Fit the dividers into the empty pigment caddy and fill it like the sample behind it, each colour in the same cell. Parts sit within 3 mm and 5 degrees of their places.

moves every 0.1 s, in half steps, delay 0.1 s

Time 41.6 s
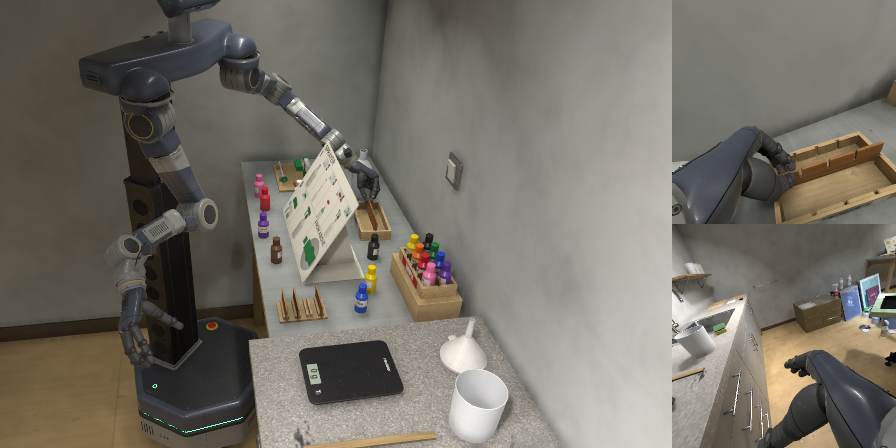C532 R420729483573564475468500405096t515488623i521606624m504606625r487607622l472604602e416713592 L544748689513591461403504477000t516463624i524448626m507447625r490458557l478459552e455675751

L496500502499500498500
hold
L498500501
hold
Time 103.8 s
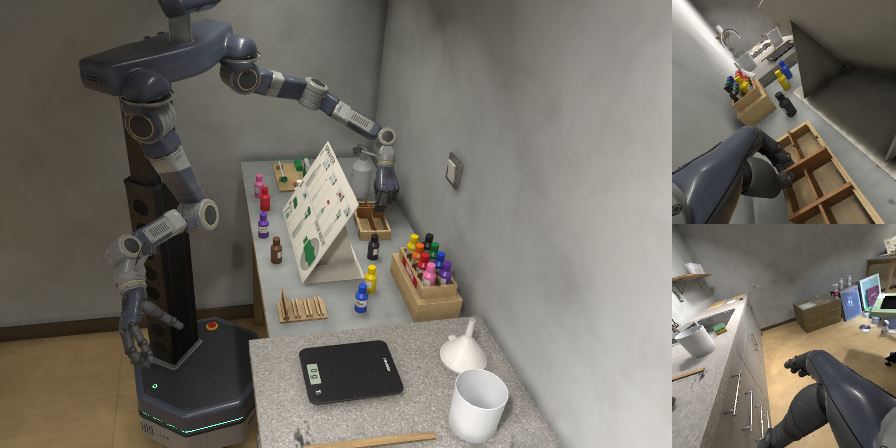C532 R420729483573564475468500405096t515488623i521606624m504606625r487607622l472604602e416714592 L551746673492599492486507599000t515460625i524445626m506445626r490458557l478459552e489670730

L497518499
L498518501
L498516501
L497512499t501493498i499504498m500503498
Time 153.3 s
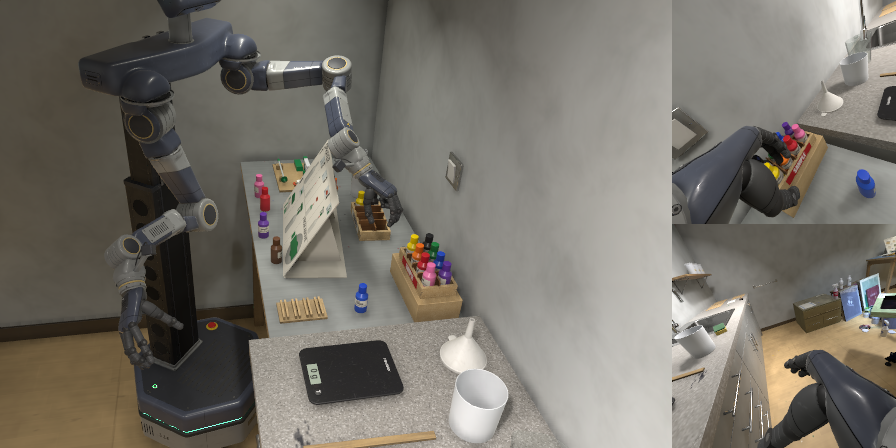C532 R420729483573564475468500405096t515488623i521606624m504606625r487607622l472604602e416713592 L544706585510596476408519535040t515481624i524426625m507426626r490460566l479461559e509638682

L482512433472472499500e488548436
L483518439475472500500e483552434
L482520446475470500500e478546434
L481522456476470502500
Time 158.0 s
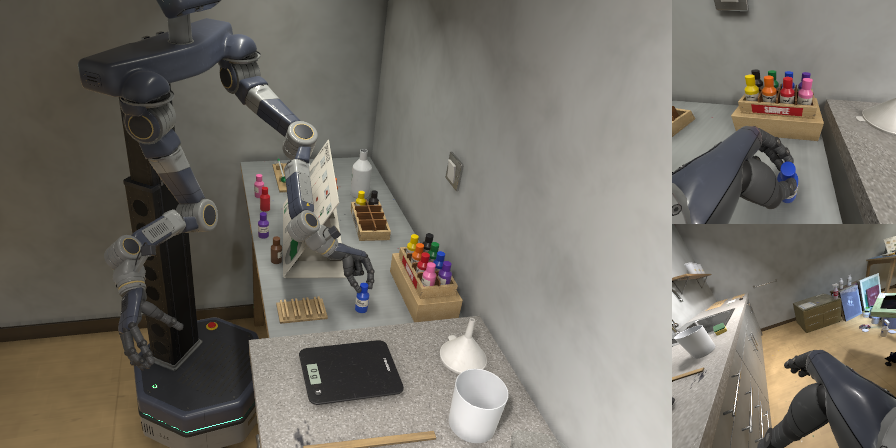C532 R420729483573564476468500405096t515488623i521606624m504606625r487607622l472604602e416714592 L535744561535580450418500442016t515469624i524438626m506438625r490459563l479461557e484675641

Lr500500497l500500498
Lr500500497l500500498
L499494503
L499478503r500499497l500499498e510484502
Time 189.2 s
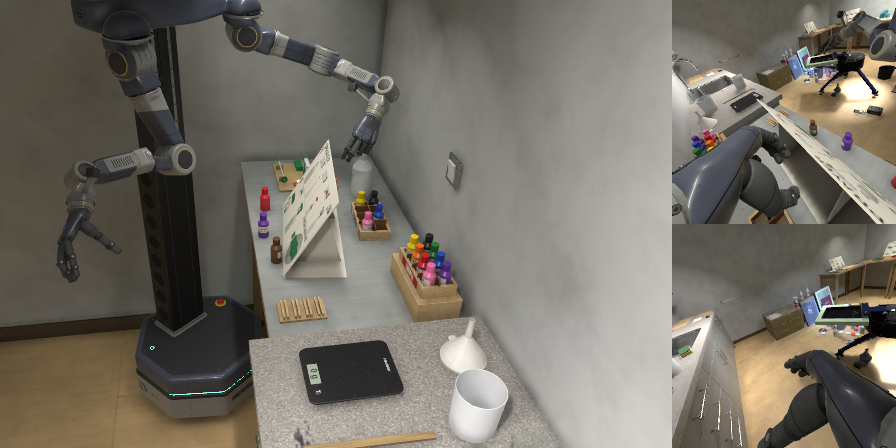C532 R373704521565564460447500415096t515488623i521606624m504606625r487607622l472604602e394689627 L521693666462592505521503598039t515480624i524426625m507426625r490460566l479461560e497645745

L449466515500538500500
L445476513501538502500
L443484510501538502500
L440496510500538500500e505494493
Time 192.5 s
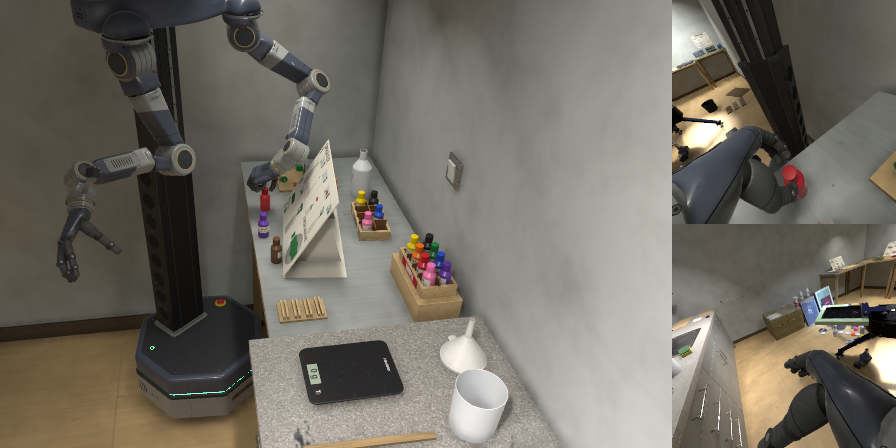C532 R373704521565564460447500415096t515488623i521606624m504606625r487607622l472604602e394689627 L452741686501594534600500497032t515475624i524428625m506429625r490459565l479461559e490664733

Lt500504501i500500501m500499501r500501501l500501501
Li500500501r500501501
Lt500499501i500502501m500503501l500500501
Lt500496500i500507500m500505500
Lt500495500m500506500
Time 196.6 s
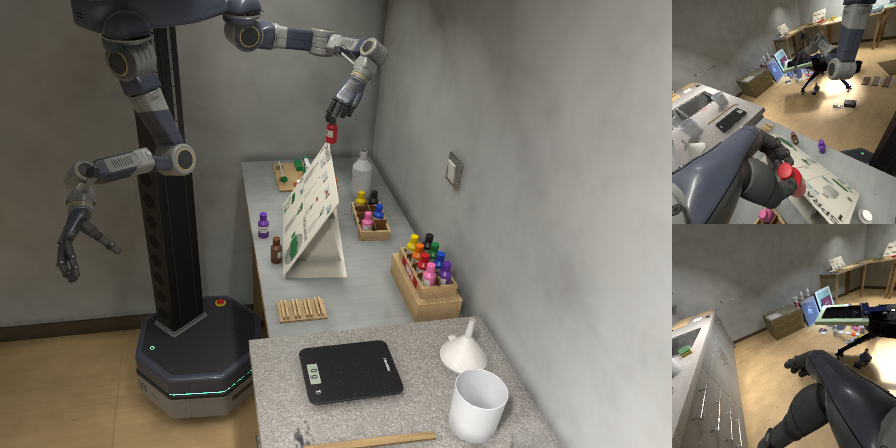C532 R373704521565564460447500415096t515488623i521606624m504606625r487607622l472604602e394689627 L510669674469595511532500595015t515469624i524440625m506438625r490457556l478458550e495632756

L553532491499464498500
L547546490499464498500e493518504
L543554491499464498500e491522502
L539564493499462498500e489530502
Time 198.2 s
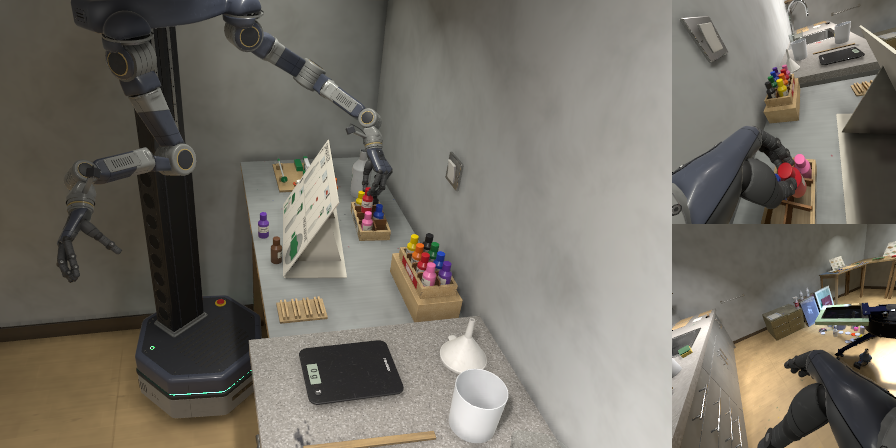C532 R373704521565564460447500415096t515488623i521606624m504606625r487607622l472604602e394689627 L541727665475594478438502579015t515469624i524440625m506438625r490457556l478458550e485660750

L497506500500500500500
L498502501
hold
hold
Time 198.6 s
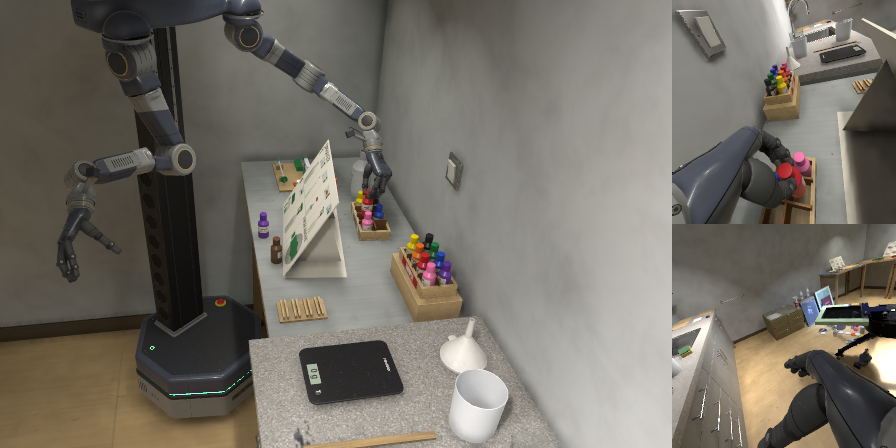C532 R373704521565564460447500415096t515488623i521606624m504606625r487607622l472604602e394689627 L541729665475594478438502579015t515469624i524440625m506438625r490457556l478458550e485661749

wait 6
L494504502502500499500
L491512502503500497500
L491520502
L496526501e501506489
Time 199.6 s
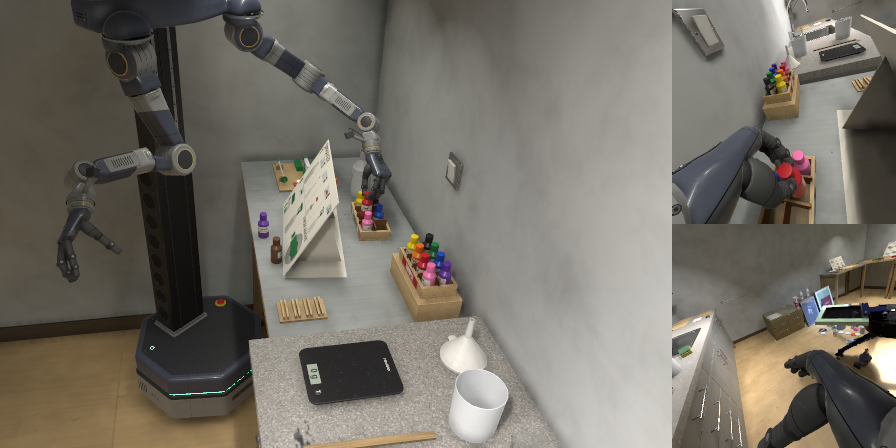C532 R373704521565564460447500415096t515488623i521606624m504606625r487607622l472604602e394689627 L541731665476595479438501579015t515469624i524440625m506438625r490457556l478458550e484662749

L498536501
L498544501
L497538500
L498526501t501489497i499506498m500505498
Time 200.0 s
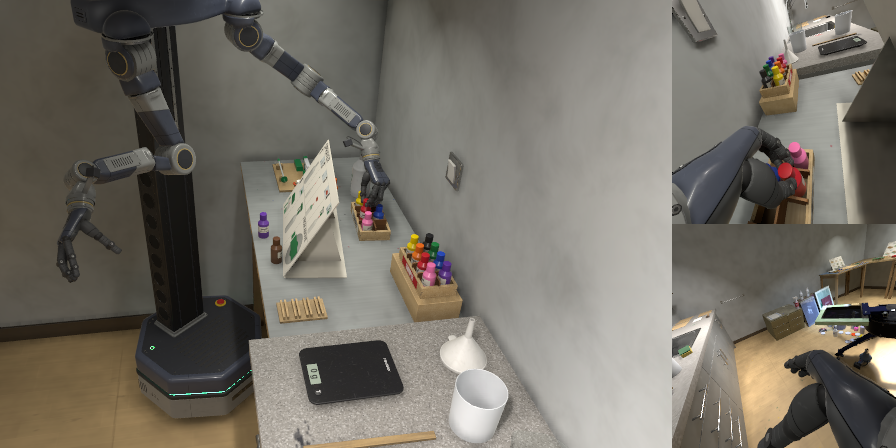C532 R373704521565564460447500415096t515488623i521606624m504606625r487607622l472604602e394688627 L540739665476595480438501579015t515469624i524440625m506438625r490457556l478458550e483665746

L497512500t500496499i499502499m500502499
L497504500t500501500i500499500m500499500
L498500501t500502500i500498500m500498500
Lt500503500i500497500m500497500
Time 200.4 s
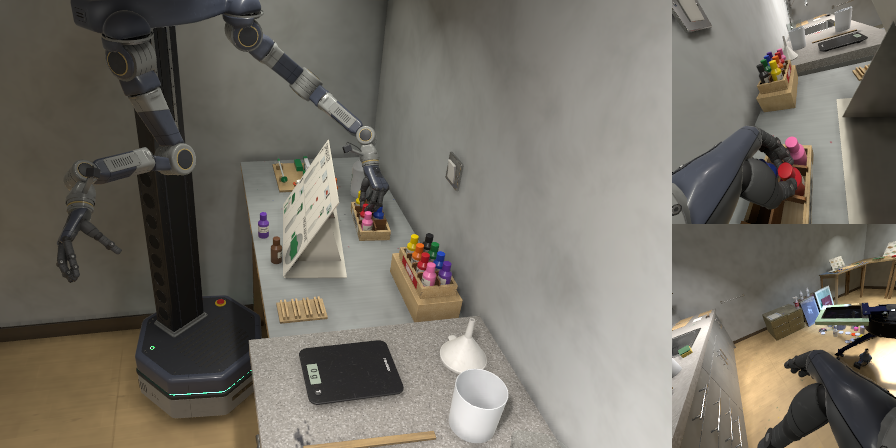C532 R373704521565564460447500415096t515488623i521606624m504606625r487607622l472604602e394688627 L540742665476595479438501579016t515470624i524440625m506437625r490457556l478458550e483667744

Lt500504500i500496500m500496500
Lt500506500i500492500m500494500r500500503l500502504
Lt500504500r500501504l500501503
Lt500502500r500502507l501502506
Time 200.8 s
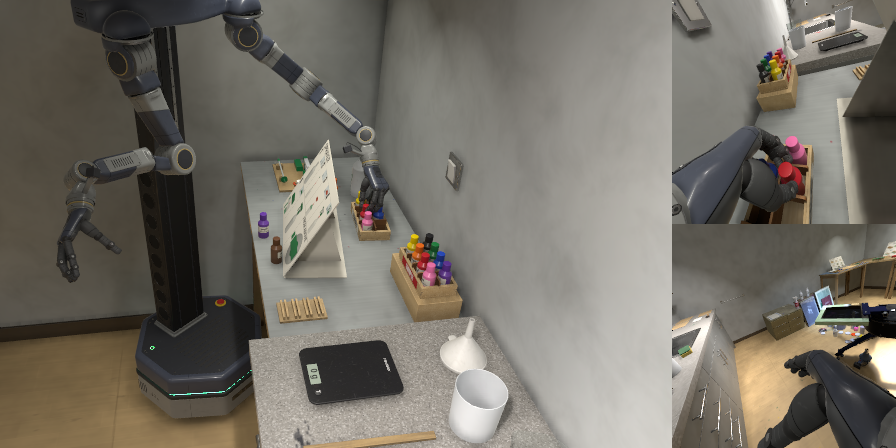C532 R373704521565564460447500415096t515488623i521606624m504606625r487607622l472604602e394689627 L541743665476595480438501579026t515474624i524435625m506433625r490457556l478459551e483667744

Lr500501504l501501503
Lr500500504l501502503
Lr500500502l501501503
Lr500500502l500500502
Lr500500502l500500502
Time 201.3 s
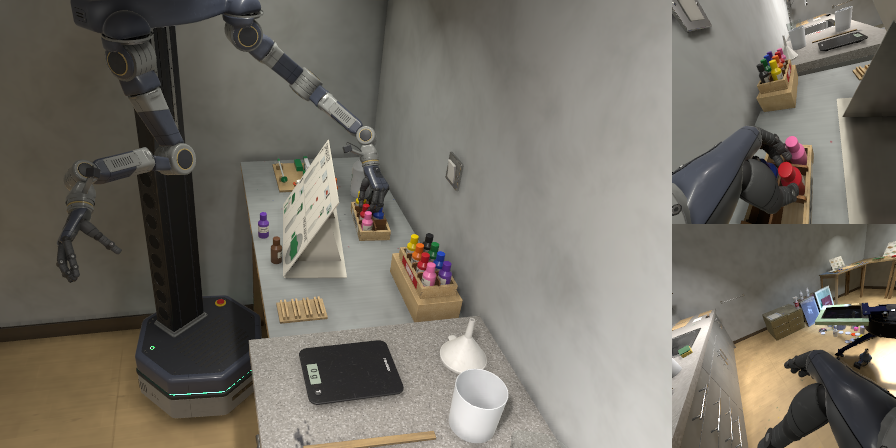C532 R373704521565564460447500415096t515488623i521606624m504606625r487607622l472604602e394689627 L540742665476595480438501579032t515477624i524430625m506430625r490459564l479462558e483667744

Lr500500502
L497494500l500500501
L497476500r500501501
L496452501500502500500t500504500i499496500m501496500
L490432501500506500500e512468529
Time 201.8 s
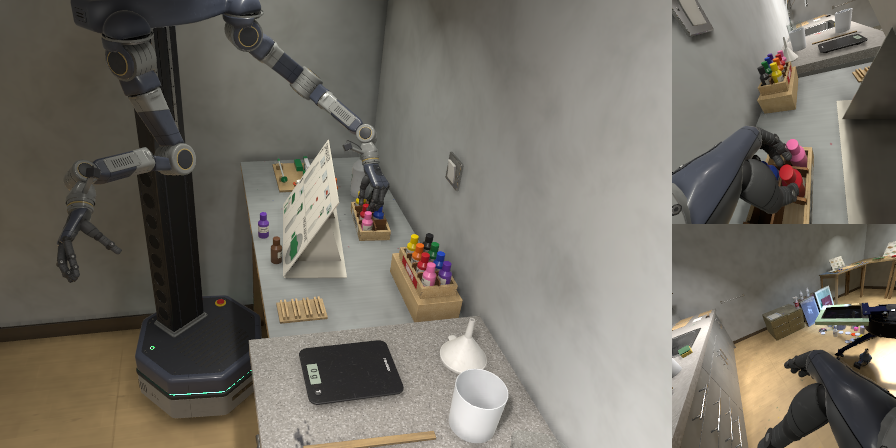C532 R373704521565564460447500415096t515488623i521606624m504606625r487607622l472604602e394689627 L540739665476595480438501579032t515477624i524430625m506430625r490459566l478461559e483666745

L479418497498512501500e513462533
L466408495498518501500e512460532
L459402493497524503500e511462528
L455400491497528503500e511462522
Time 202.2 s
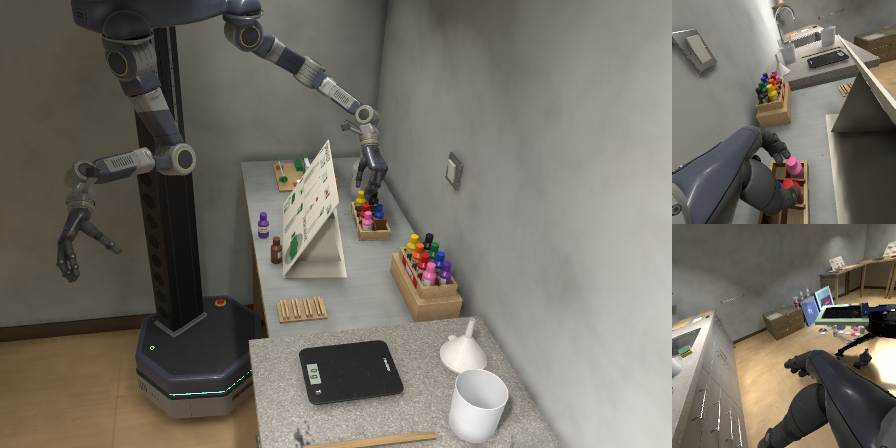C532 R373704521565564460447500415096t515488623i521606624m504606625r487607622l472604602e394689627 L535721664474595481447502585039t515480624i523426625m507426625r490460566l478461559e485658752

L452400491497528503500e513462518
L450402491497528503500e513462515
L444408488494530502500e514468509
L431418486494530502500e509474508
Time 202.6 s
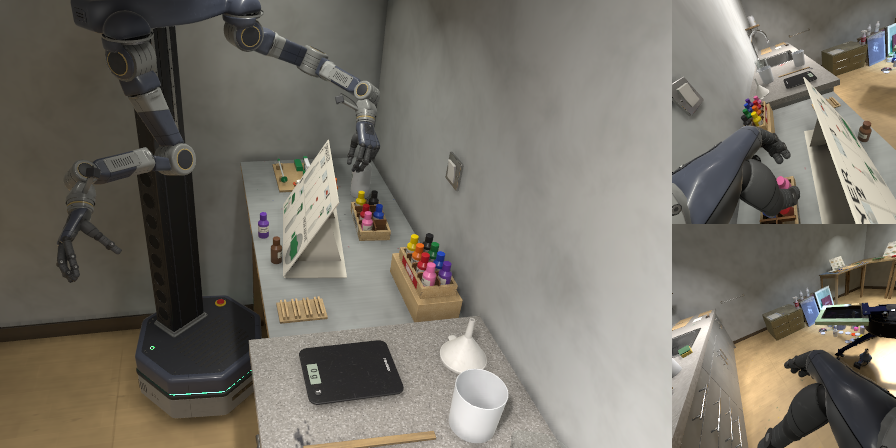C532 R373704521565564460447500415096t515488623i521606624m504606625r487607622l472604602e394689627 L525700663469594485466503594039t515480624i523426625m507426625r490460566l478461559e487650757

L420432485494528502500e504482507
L412458484494526502500
L405484483493522501500
L401514481493516501500
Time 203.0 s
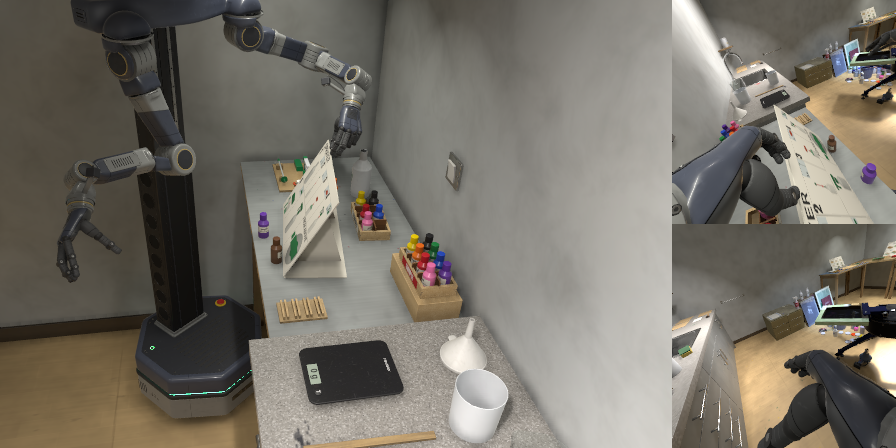C532 R373704521565564460447500415096t515488623i521606624m504606625r487607622l472604602e394689627 L507688659466593488486507599039t515480624i523426625m507426625r490460566l478461559e487646759

L402536482493510501500e473532508
L406552481494510500500e476532503
L413560480497510500500
L419566478500512500500
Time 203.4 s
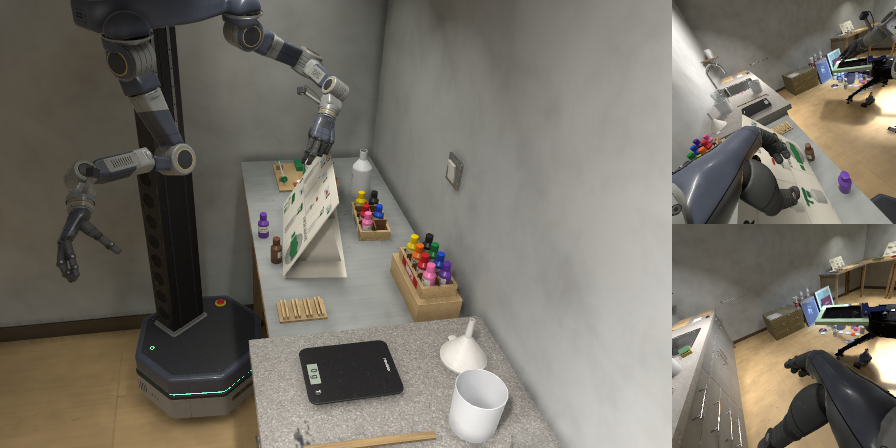C532 R373704521565564460447500415096t515488623i521606624m504606625r487607622l472604602e394689627 L487697655465593487495512599039t515480624i523426625m507426625r490460566l478461559e482653761

L424572474503514500500
L431578473506518500500
L440584471508518501500e518526447
L448584471511518501500
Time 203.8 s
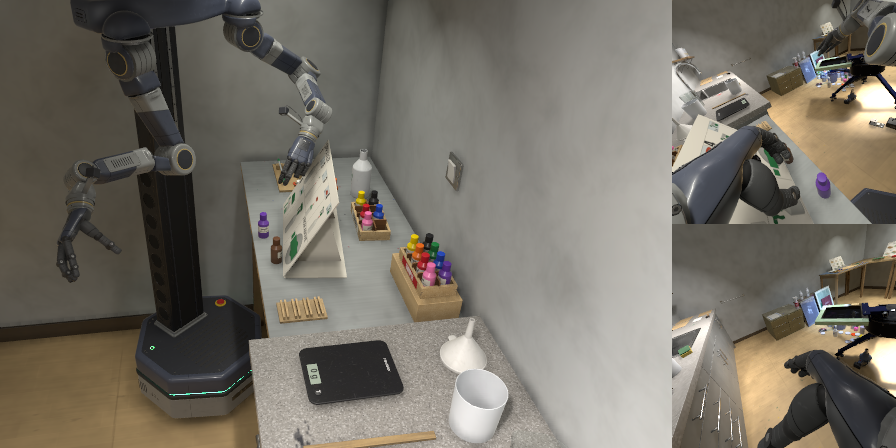C532 R373704521565564460447500415096t515488623i521606624m504606625r487607622l472604602e394689627 L471713649463593494506509599039t515480624i523426625m507426625r490460566l478461559e480661755

L455578473513518499500
L466556479510514499500
L479534489504510499500
L489516496502504499500
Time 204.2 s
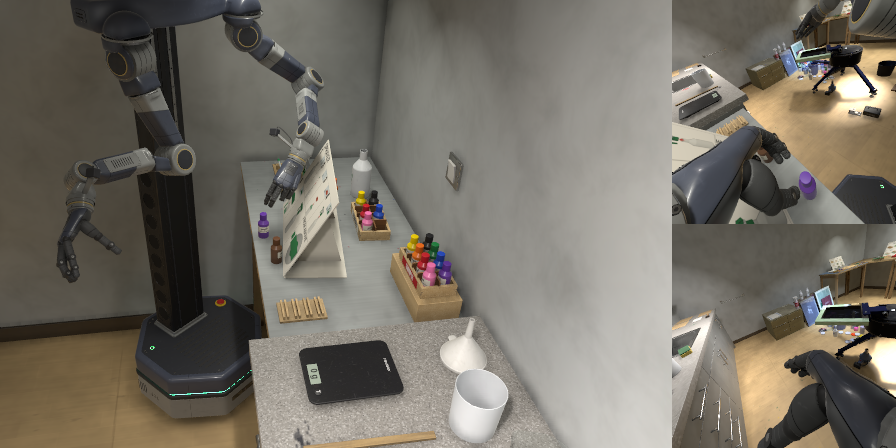C532 R373704520565564460447500415096t515488623i521606624m504606625r487607622l472604602e394689627 L463728644463593506518500598039t515480624i523426625m507426625r490460566l478461559e484666743

L494508500
L496502501
hold
hold
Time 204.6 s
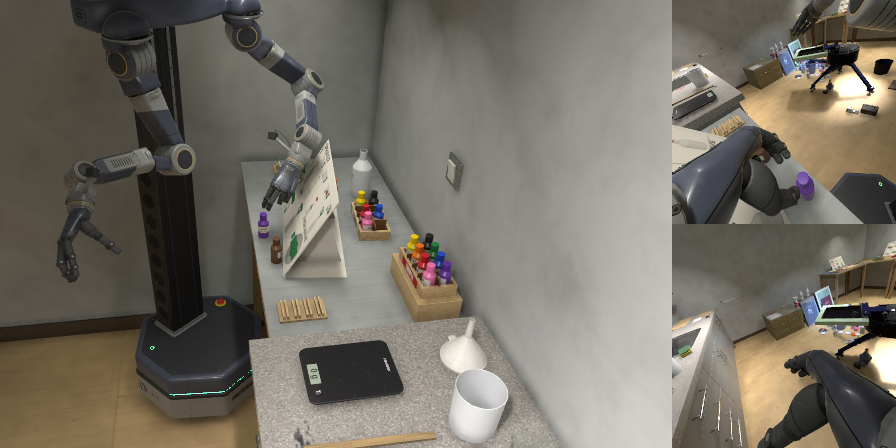C532 R373704521565564460447500415096t515488623i521606624m504606625r487607622l472604602e394689627 L461730644463593507519500598039t515480624i523426625m507426625r490460566l478461559e484667741

L500500500
hold
hold
hold
L491518502t500497500i500501500m500501500
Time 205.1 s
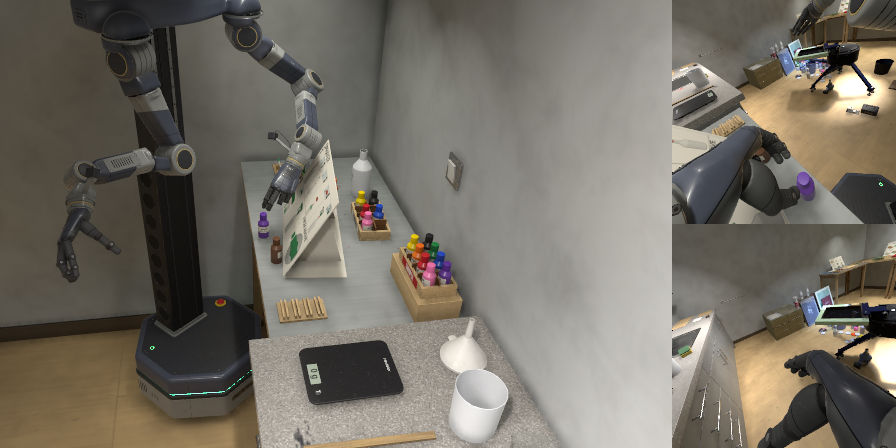C532 R373704520565564460447500415096t515488623i521606624m504606625r487607622l472604602e394689627 L462730644463593507519500598039t515480624i523426625m507426625r490460566l478461559e484667741

L486538505t500492499i500503499m499503499r500500499l501500499
L481546506t500497500i500501500m500501500r499500500l501500500
L481546506t500494499i500503500m500503499r500500499l500500499e488514492
L484540503t500502500m500502500r500500501l500500501
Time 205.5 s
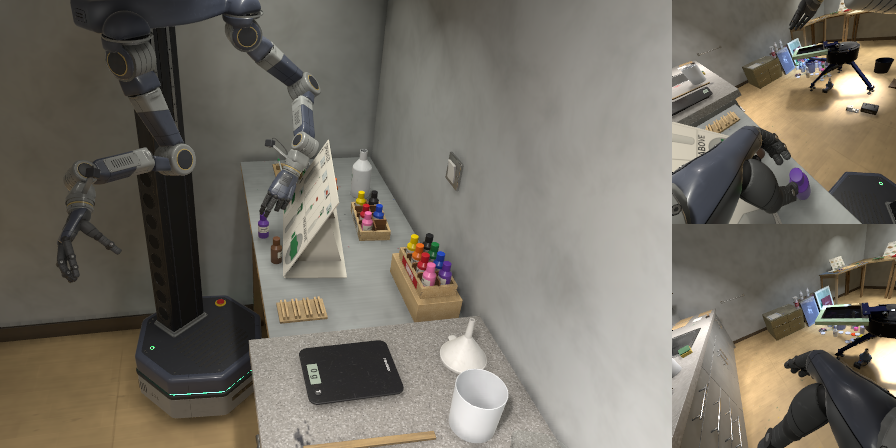C532 R373704520565564460447500415096t515488623i521606624m504606625r487607622l472604602e394689627 L459738644463593507519500598033t515475624i523428625m506428625r490460566l479461559e481670740

L487532503t500497500i500501500r501500500
L491518502t500503501i500501500r500500501
L497504503
hold
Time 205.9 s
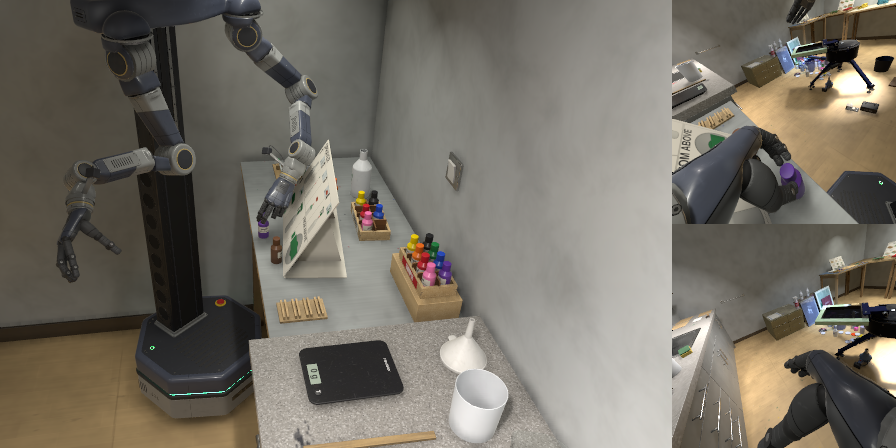C532 R373704520565564460447500415096t515488623i521606624m504606625r487607622l472604602e394689627 L457744645463593507519500598031t515476625i523430625m506430625r490460566l479461560e479672739

Lt500495500i500504500m500503500
Li500505500m500504500
Lt500494499m500504500
Lt500495500i500505500m500504500
Lt500496500i500505500m500504500
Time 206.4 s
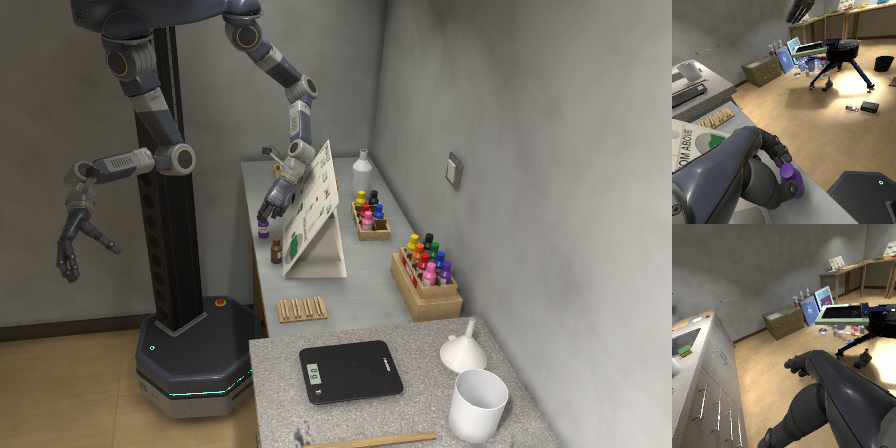C532 R373704520565564460447500415096t515488623i521606624m504606625r487607622l472604602e394689627 L457743645463593507519500598023t515472625i523434625m506433625r490460566l479461560e479672739

Li500505500m500504500
Lt500501500i501500500m500504501
Lm500504500
Lt500495499i500503500m500500499
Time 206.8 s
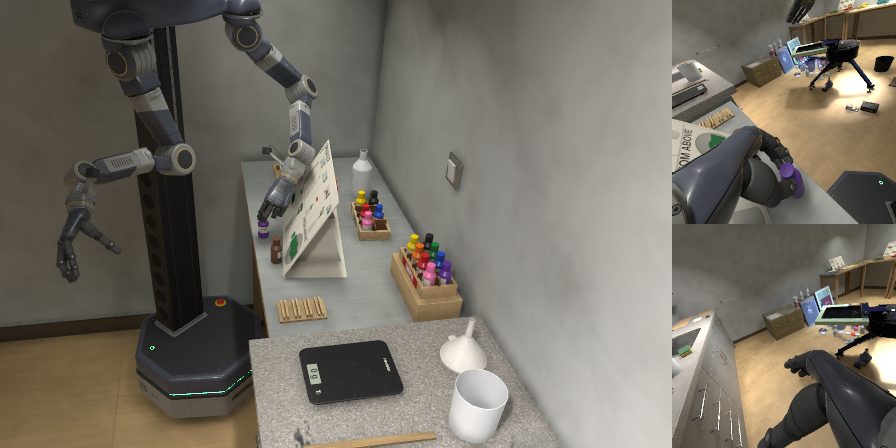C532 R373704520565564460447500415096t515488623i521606624m504606625r487607622l472604602e394689627 L457743645463593507519500598018t515470625i524437626m506437625r490460566l479461560e479672739

Lt501489497i499506498m500501498r500500498l500499498
Lt501488497m500502499r500500497l501500497
Lt501491498i499505499m500503499
Lt501491498i499505499m500504499r500500497l501500497
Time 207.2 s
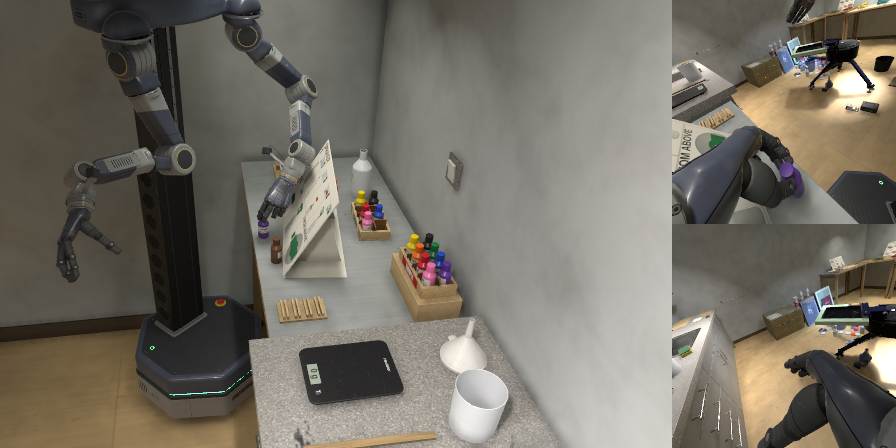C532 R373704520565564460447500415096t515488623i521606624m504606625r487607622l472604602e394689627 L457744645463593507519500598016t515469624i524438625m506437625r490460565l479461558e479672739

Lt501489497i499506498m500505498r500500497
Ll501500497
Li499506498r500500497l500500498
Ll500500498
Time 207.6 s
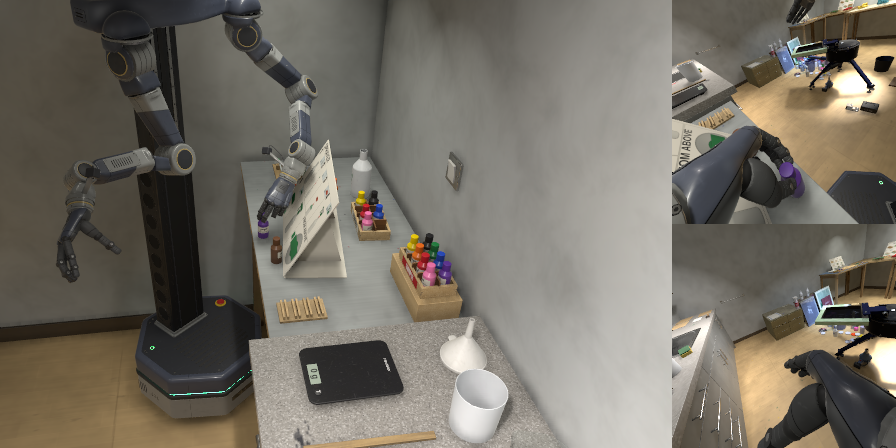C532 R373704520565564460447500415096t515488623i521606624m504606625r487607622l472604602e394689627 L457743645463593507519500598016t515469624i524438625m506438625r490460561l479461555e479672739

L498490501t501488496i499507498r500499497l500499498
L500472503t501488497l500499498
L508452503m500505498r500499498
L518440505500498503500l500499499
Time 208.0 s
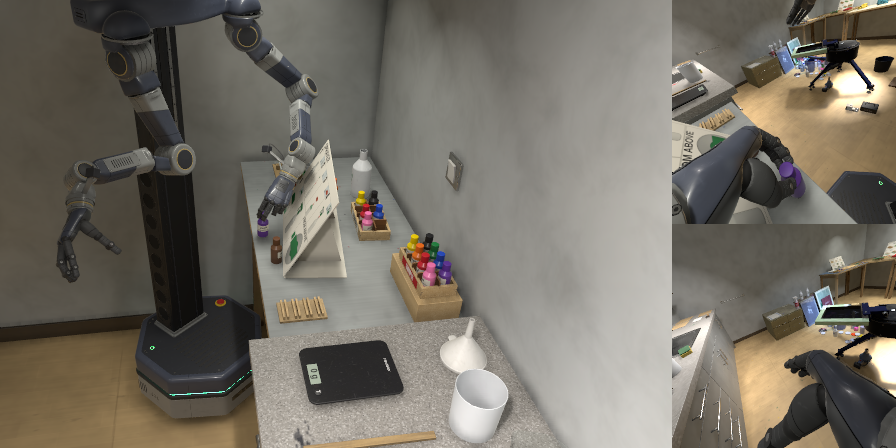C532 R373704520565564460447500415096t515488623i521606624m504606625r487607622l472604602e394689627 L457742645463593507519500598016t515468624i524438625m506437625r490460559l479460553e480671740

L531428508497494505500t502487496m499506498r499499498l500499499
L543414510497492505500t502486496i498508498e518468527
L550408512497492505500t502485496l500499499e521464524
L550408512497492508500r500498499e517466522
